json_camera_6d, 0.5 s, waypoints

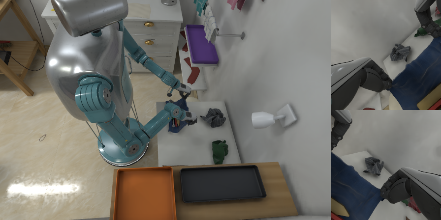R 151 76 1081, 6 50 86, 100 -8 -2, 0, tips 15 45 122, 20 52 125, 5 53 124. L 133 -87 1180, 6 50 86, -100 9 2, 0, tips 13 -42 124, 20 -49 125, 4 -48 125. Base. Camera 1079, 8 -51 -86
{"right": {"position": [0.151, 0.076, 1.081], "rotation": [-0.060, -0.861, 0.506, 0.996, -0.082, -0.021], "gripper": 0.000, "thumb": [0.015, 0.045, 0.122], "index": [0.020, 0.052, 0.125], "middle": [0.005, 0.053, 0.124]}, "left": {"position": [0.133, -0.087, 1.180], "rotation": [0.063, 0.862, -0.503, -0.996, 0.087, 0.023], "gripper": 0.000, "thumb": [0.013, -0.042, 0.124], "index": [0.020, -0.049, 0.125], "middle": [0.004, -0.048, 0.125]}, "base": [0.000, 0.000, 0.000]}

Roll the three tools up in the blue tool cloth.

{"right": {"position": [0.154, 0.071, 1.073], "rotation": [-0.061, -0.861, 0.505, 0.996, -0.083, -0.021], "gripper": 0.000, "thumb": [0.017, 0.057, 0.117], "index": [0.020, 0.042, 0.120], "middle": [0.004, 0.050, 0.123]}, "left": {"position": [0.137, -0.092, 1.172], "rotation": [0.063, 0.862, -0.503, -0.996, 0.087, 0.023], "gripper": 0.000, "thumb": [0.017, -0.061, 0.116], "index": [0.019, -0.036, 0.120], "middle": [0.005, -0.043, 0.122]}, "base": [0.000, 0.000, 0.000]}
